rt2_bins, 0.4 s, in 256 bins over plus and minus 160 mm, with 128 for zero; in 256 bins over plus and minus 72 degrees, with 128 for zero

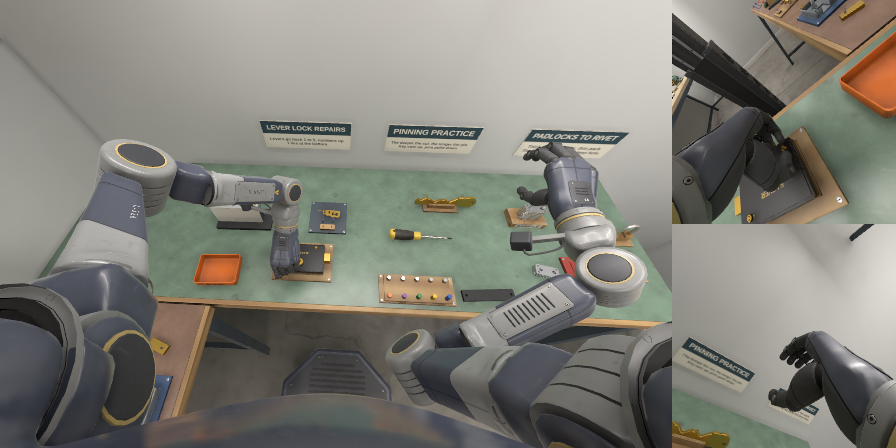R 480 -359 354, 77 -4 -64, 64 -3 77, 50, tips 15 14 124, 21 79 126, 4 79 125, -12 80 122, -28 82 109. L 390 169 35, 1 0 -100, 100 -4 1, 6, tips 18 -32 107, 18 -62 108, 6 -43 74, -10 -40 66, -21 -39 59. Base. Head 3 58. Camera 104 3 739, 53 3 -85, 5 -100 0

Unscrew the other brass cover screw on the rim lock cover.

0 128 127 128 128 128 128 121 128 128 128 128 128 128 128 128 128 128 128 128 128 128 128 127 128 129 129 128 71 254 127 128 128 129 135 128 128 128 128 128 128 128 128 128 128 128 128 128 128 128
